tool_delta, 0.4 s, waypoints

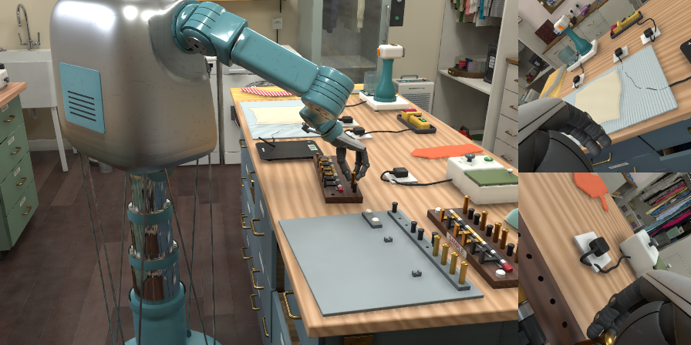R 266 575 1399, 9 98 -19, 96 -4 26, 5, tips 15 36 124, 23 54 125, 7 57 125. L -231 409 1930, 0 100 0, -84 0 -54, 60, tips 15 -9 125, 21 -84 126, 4 -85 125. Base. Camera 632, 0 37 93, 100 0 0

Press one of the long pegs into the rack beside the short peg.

R491499481501500500514t500493500i500509500m500507500 L500500500500501501501t500500500i500500500m500500500 B500500500
